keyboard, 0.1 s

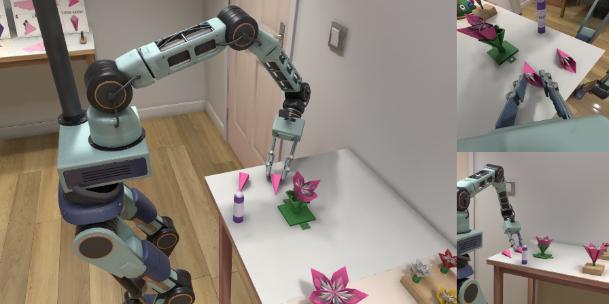R 160 699 903, -27 63 -73, -96 -9 28, 35. Base. Camera 725, 1 57 82, 100 -1 0

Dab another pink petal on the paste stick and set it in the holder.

> r5 x1
